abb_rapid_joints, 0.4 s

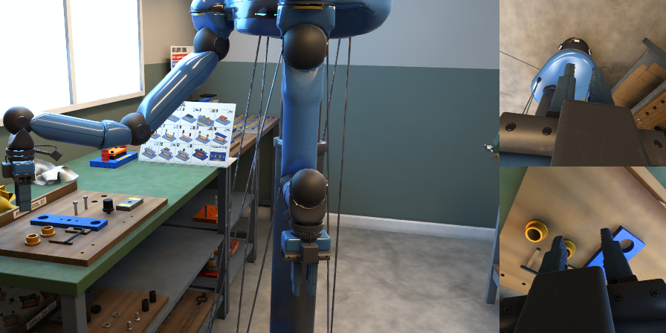R joints 0 41 64 0 -103 3, 672 -214 953, 4 0 -100, -5 -100 0, 43. L joints 51 -7 120 0 -113 9, 269 450 878, 0 1 -100, 87 -50 0, 21. Torso joints 712. Base. Camera 919 1120 1376, -58 -78 -24, -80 59 2
T_ROB_R: MoveAbsJ [-0.2,41.1,64.4,-0.2,-103.0,2.9], vmax, fine, tool0;
T_ROB_R: g_MoveTo 43.4;
T_ROB_L: MoveAbsJ [51.1,-6.9,120.0,-0.1,-112.7,8.8], vmax, fine, tool0;
T_ROB_L: g_MoveTo 20.7;
Set_torso [711.6];
Set_base [0.0,0.0,0.0];

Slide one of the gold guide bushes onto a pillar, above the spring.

T_ROB_R: MoveAbsJ [-7.1,44.2,53.7,0.1,-97.6,11.5], vmax, fine, tool0;
T_ROB_L: MoveAbsJ [51.1,-7.0,120.1,0.0,-112.8,8.9], vmax, fine, tool0;
Set_base [0.0,-0.1,0.0];
